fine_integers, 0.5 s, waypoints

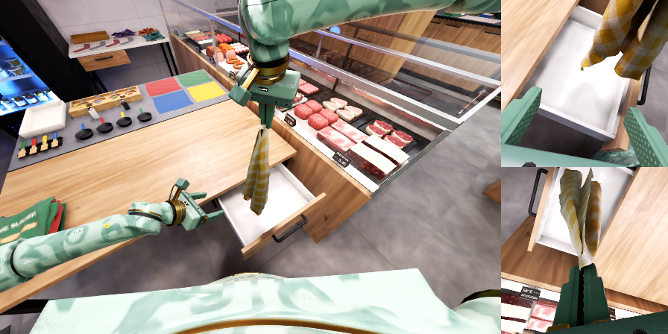R 436 -68 1263, 16 -8 -98, 43 90 0, 2. L 363 109 992, 46 -57 -67, -76 -65 3, 85. Base. Head -4 52. Camera 102 -5 1513, 62 -4 -78, -7 -100 0
43588,-6809,126285,6561,28951,-592,233,36298,10939,99213,23514,-10722,10215,8515,0,0,0,-713,9007

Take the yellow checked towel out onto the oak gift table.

43596,-6815,126293,6574,28952,-590,0,36177,8980,98843,21348,-11873,10756,10015,12,0,2,-712,9005
